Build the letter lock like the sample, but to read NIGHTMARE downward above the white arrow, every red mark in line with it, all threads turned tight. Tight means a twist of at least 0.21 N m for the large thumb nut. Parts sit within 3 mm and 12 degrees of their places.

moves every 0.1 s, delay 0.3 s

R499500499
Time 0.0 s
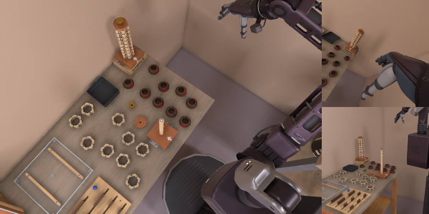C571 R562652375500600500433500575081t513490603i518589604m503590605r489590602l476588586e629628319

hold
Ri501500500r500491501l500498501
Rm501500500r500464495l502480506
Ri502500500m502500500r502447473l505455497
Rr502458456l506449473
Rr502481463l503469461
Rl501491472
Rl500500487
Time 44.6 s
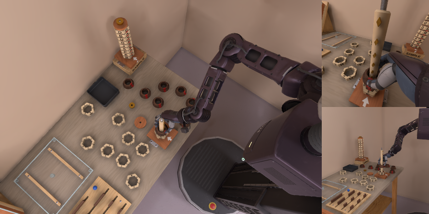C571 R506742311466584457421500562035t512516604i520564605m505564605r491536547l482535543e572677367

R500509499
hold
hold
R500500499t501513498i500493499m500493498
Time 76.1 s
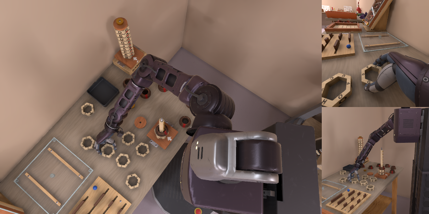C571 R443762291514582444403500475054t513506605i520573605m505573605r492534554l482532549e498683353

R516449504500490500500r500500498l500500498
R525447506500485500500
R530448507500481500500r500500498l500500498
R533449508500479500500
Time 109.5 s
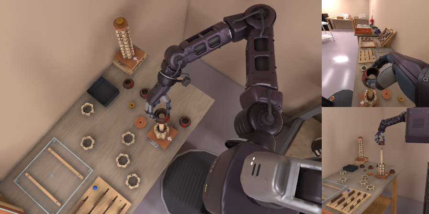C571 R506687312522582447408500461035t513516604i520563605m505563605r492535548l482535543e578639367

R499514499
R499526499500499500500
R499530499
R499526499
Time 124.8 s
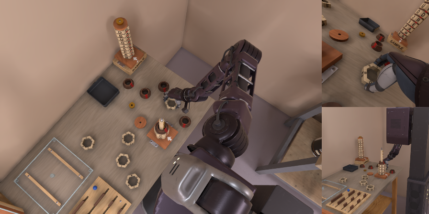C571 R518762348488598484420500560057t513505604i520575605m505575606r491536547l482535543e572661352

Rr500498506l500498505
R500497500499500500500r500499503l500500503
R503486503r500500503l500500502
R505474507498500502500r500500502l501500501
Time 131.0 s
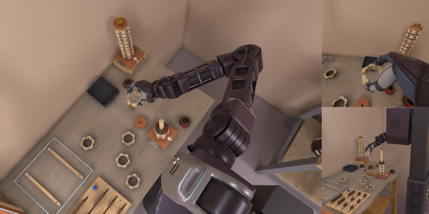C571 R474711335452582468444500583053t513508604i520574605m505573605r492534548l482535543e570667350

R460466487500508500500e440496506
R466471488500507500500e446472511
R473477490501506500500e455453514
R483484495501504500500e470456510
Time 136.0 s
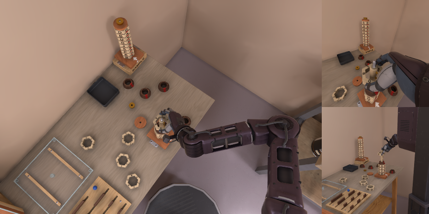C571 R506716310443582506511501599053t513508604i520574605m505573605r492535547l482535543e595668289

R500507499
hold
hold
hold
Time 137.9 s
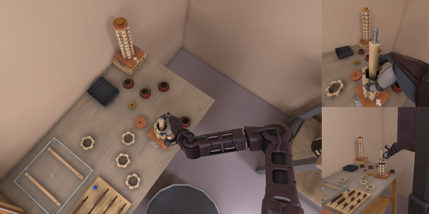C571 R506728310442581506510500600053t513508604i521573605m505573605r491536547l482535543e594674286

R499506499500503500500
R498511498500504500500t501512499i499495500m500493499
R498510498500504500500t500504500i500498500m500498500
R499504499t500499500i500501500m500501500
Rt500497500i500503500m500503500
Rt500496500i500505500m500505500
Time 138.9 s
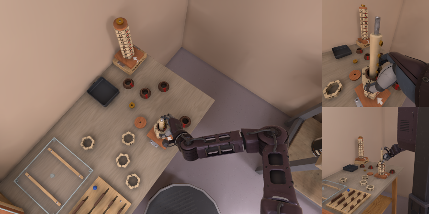C571 R506731310442581508514500599062t513503604i520578605m505578605r491536547l482535543e593677285

R513490498r500500502l500500502
R527485498l500500501
R539495506500503500500r500500502l500500502e533485493
R542513514500505500500t500505500i500496500m500495500r500499503e529491490
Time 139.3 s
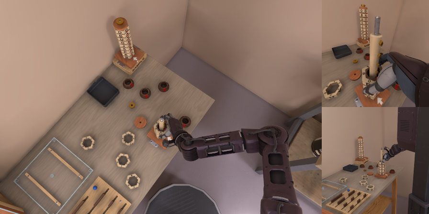C571 R507731310442581508514500599069t513498604i520580605m505580605r491535552l482533548e594676284

R539529522500507500500e520499489
R534537525500507499500t500505500i500496500m500495500
R529540524500507499500t500504500i500496500m500496500
R524540521500506499500t500505500i499498500m500498500
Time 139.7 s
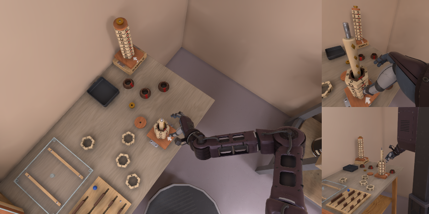C571 R521731314443581511519500598064t513501604i520578605m505577605r491534555l482533550e606673281

R518538515t500502500i500498500m500498500
R510531508500503500500t500505500i500498500m500497500r500500499
R504518503t500499500m500499500r501500500e494507499
Rt500499500
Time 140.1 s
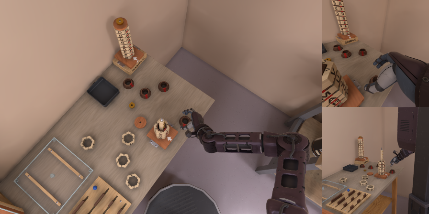C571 R533747323445582515527500596054t513506604i520574605m505573605r491534556l482533550e606678278

hold
R500500499
Rr499500500
R500505499
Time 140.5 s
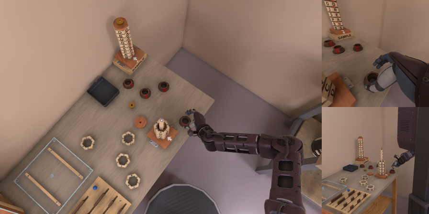C571 R534753324445582516529500596052t513507604i520572605m505572605r492534555l482533550e604680277

R500515499
R499520499t500505500i500495500m500495500
R499518500
R500511500t500501500i499500500m501500500
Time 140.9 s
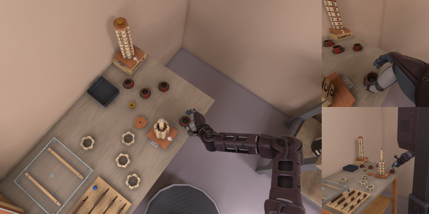C571 R535756324445582516529500596053t513506604i520572605m505572605r491533555l482533550e603681277

Rt500506500i500498500m500497500r500500499
Rt500499500i500499500m500499500r500501500
Rt500506499i500496499m500496499r500500499
Rt500504500i500496500m500495500r500500501
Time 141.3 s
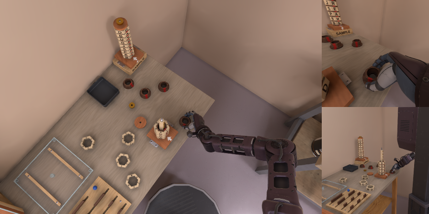C571 R535761324445582516529500596045t513511605i520569606m505568605r491533555l482533550e601684275

Ri500495500
Rt500499500i500495500m500501500
Rt500504500i500499500m500499500
Rt501512498i500497499m500495498r500500498l501500499
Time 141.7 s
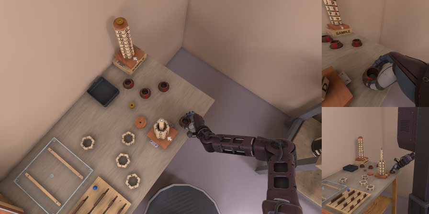C571 R535761324445582516529500596038t513514605i520564605m505564605r491533556l482533550e601684275

Rt501519496i499494499m500492498l501500498
R499492499t501518496i499492499m500491498r500500497
R499477499t501518496i499490499m500490498l501500498
R497461499500496500500r500500498l501500498
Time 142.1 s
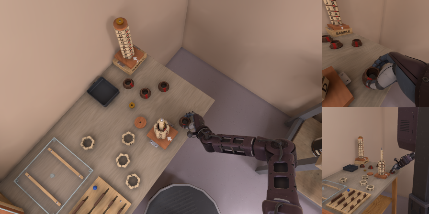C571 R535761324445582516529500596036t513516604i520564605m505564605r491533554l482533549e601684275

R495450498500490500500r500500498
R494447497500485500500i499491498r500500498l500500498
R493449497500482500500
R491451496500480500500r500500498l500500498e516463508
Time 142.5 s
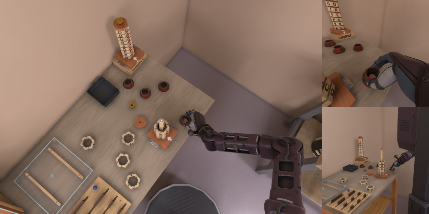C571 R534748324444582513524500597035t513516604i520563606m505563605r492533552l483533547e607677277

R490454496500480500500e512464508
R490456496500480500500e510464507
R490458496500480500500r500501498l500501499e507465506
R489458495500480500500e503464507
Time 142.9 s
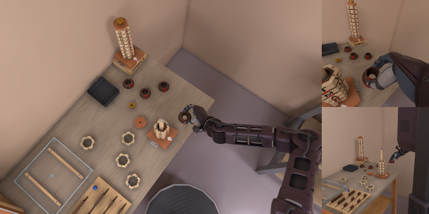C571 R531729322443582499499500600035t513516604i520563605m505563605r492533550l482533544e613663280

R487459495500480500500e498463509
R485461494500480500500e493459511
R484463493500480500500
R485467493500482500500
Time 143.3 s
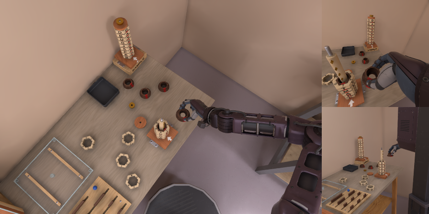C571 R527713320445582484472500596035t513516604i520563605m505563605r492534548l482534544e615649283

R487475495500486500500e483461509
R489482495500490500500
R491486497500492500500e482473506
R489486496500491500500e491487503
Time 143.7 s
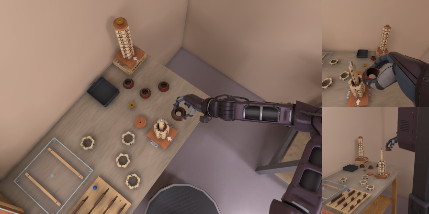C571 R522700318450582471450500587035t513516604i520563605m505563605r492534548l482534544e609633287

R482482493500487500500e499509502
R477480488500483500500
R475482487500482500500
R475489487500483500500
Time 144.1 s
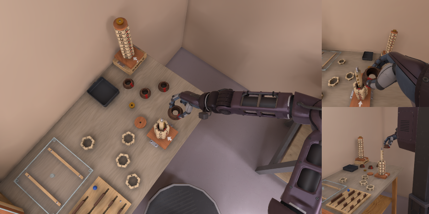C571 R517695317454582465439500579035t513516604i520563605m505563605r492534548l482534544e605628289

R478500489500487500500
R484508492500491500500
R492508495
hold
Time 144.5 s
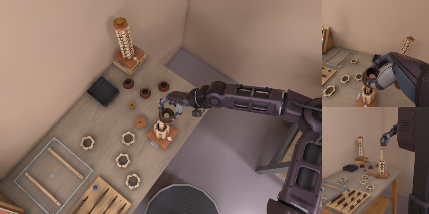C571 R508690312463582456423500564035t513516604i520563605m505563605r492534548l482534544e601634292

R499500498500500501500
hold
R499500499500500500500
hold
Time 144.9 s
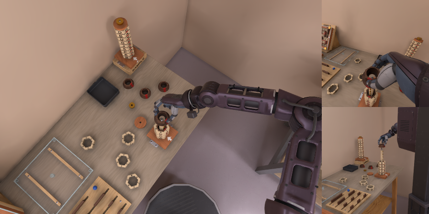C571 R506692311465582455421500561035t513516604i520563605m505563605r492534548l482534544e599636293

R500504499
R500511499
R499515500
R499515500
R499513499
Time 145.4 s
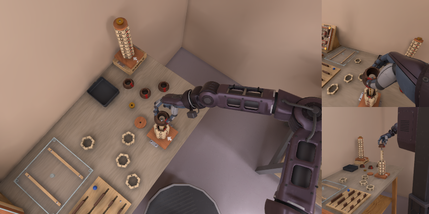C571 R506693311465582454421500561035t513516604i520563605m505563605r492534548l482534544e599637293

R499512499
R499509498
hold
R500501499
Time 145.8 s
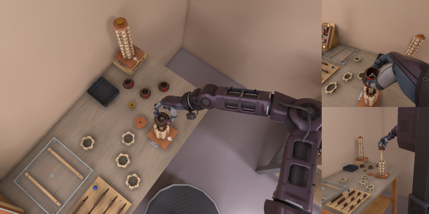C571 R506699311465582454421500561035t513516604i520563605m505563605r492534548l482534544e598641293

hold
hold
hold
R500502498
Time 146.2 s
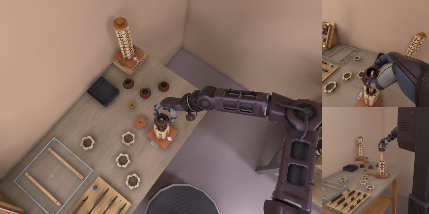C571 R506701311465582454421500561035t513516604i520563605m506563605r492534548l482534544e598642293

R499516498
R499532498e494517501
R499540498
R500538498
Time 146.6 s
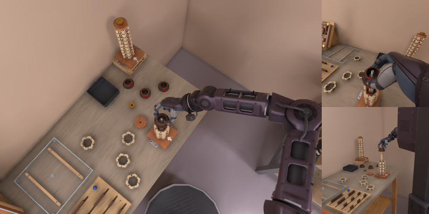C571 R506703311465582455421500561035t513516604i520563605m506563605r492534548l482534544e597643293

R500533498
R500526498
R500521498
R500515499
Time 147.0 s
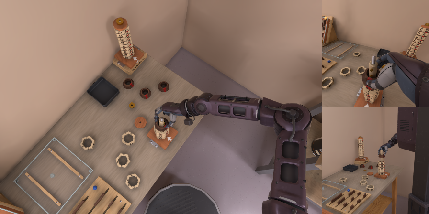C571 R506718311465582454421500561035t513516604i520563605m506563605r492534548l482534544e595653293

R500509499
hold
hold
hold
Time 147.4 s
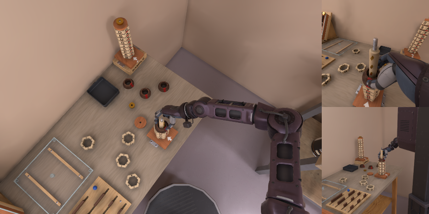C571 R506725311465582454421500561035t513516604i520563605m506563605r492534548l482534544e593658292

Rt501509499i500495500m499495499r500501500
Rt501500500i500499500m500499500r500500499
Rt500498500i500502500m500502500r500499500
Rt500496500i500504500m500504500r500499500
R499499499t500494500i500507500m500506500r500500502l500500501
Rr500500503l500499503
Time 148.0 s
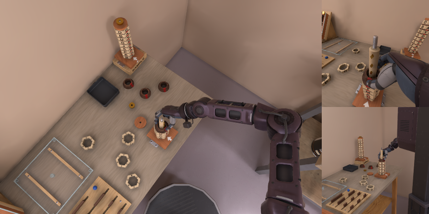C571 R506725311465582454421500561037t513515604i520564606m505564606r492534548l482534543e593658292

Ri500502500r500501504
Rr500500504l500499504
R502494505r500500503
R507484516r500500503l501500503
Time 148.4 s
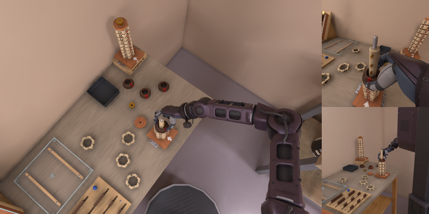C571 R506725311465582454421500561049t513509604i520571606m505570606r492534550l482533545e593658292

R501477529500499500500
R485477537500498500500
R465481533t500489500i500511500m500511500e457498512
R451483521
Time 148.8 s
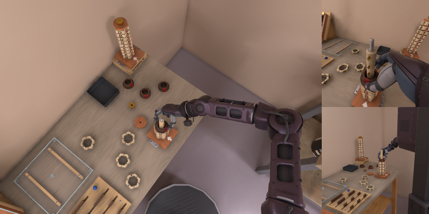C571 R508721315465582454421500561050t513508604i520570606m505571606r492534554l482533549e594657293

R445484503501501499500
R446486486501504500500
R450489473501506500500
R454493464501507500500e468468505
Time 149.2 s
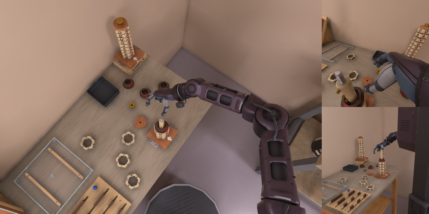C571 R494714327466582453419500559069t513499605i520580606m505580606r492534555l483533550e576656297

R457499457500507500500
R462505452500507500500
R468513449499506500500
R476521451500505500500e434468481
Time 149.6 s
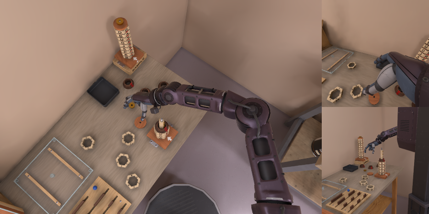C571 R475710317463582457424500565072t513497604i520581606m505581606r492534555l483533550e563645299

R484532456e454499484
R490541460e470522489
R496547465500499500500e485539494
R499551470500496500500e495551496
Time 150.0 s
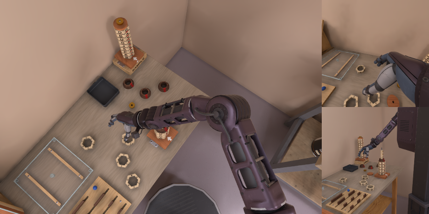C571 R462716298459582459429500570072t513497604i520581606m505581606r492534555l483533550e540633293

R502553475500495500500e504557496
R504553480501494500500e512560494
R505548484501494500500e516557492
R505541490500495500500
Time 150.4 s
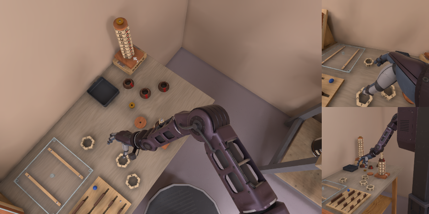C571 R461735285461582458427500569072t513497604i520581606m505581606r492534555l483533550e536650291

R503527494
R501514497
hold
hold
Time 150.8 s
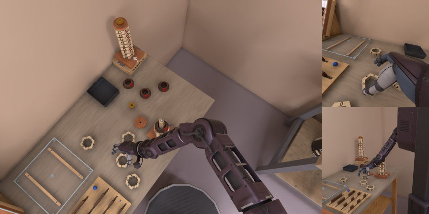C571 R462753280464582455422500563072t513497604i520581606m505581606r492534555l483533550e542670288

hold
R499509500
R499518500t500505500i500496500m500496500
R500521500
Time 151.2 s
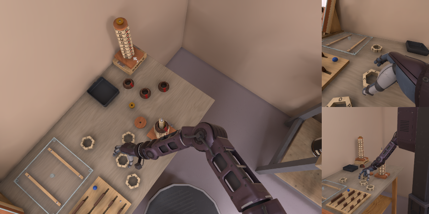C571 R462755279464582455422500563072t513497604i520581606m505581606r492534555l483533550e542671287

R501515500m500496500
R500508500t500503500m500499500
R500503499t500508500i500497500m500496499r500500499l500500499
Rt500503500i500500499m500499500r500500501l499500500
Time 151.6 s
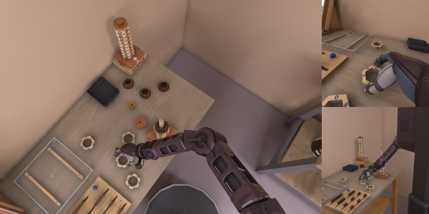C571 R462761280464582455422500563063t513502604i520578606m505578606r492534555l483533550e544680283

Rt500507500i500497500m500496500r500500499l500500499
Rt500499500i500495500m500499500r500500501l500500501
Ri500494500m500500499
Rt500504500i500499500m500498500
Rt501513499i500499500m500496500r500500498l500500499
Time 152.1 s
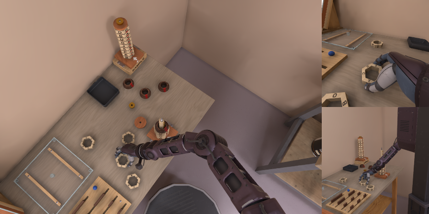C571 R462762279464582455422500563056t513507605i520575605m505575605r492534555l482533549e544681282

Rt501519498i499496500m500493499l501500498
R499497500500499500500t501516498i499493500r500500497
R497483500t500516499i499490500m500490499l501500498
R494467501500498500500r500500498l500500498
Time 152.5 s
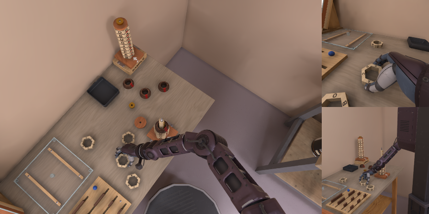C571 R462762279464582455422500563054t513508604i520575605m505575605r492534554l482533550e544681282

R485455505501495500500r500500498l500500498
R476451509500492500500t501517498i500492500r500500498l500500498
R470449512500489500500
R471451516500488500500m500492499r500500498l500501498
